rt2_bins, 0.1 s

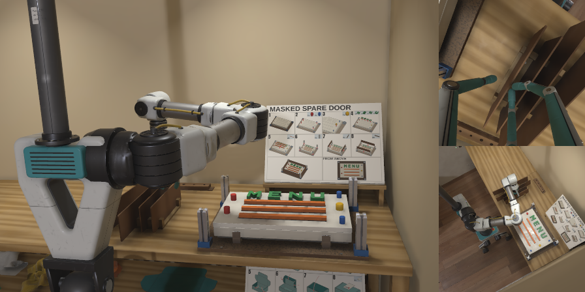R 543 -14 121, 0 0 -100, 0 100 0, 25, tips 0 -42 200, 6 4 200, -6 3 200. Base. Camera -775 -545 609, 94 23 -25, 22 -97 -6

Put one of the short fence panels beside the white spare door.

0 128 128 128 128 128 128 214 128 128 128 129 129 128 127 128 128 128 128 128
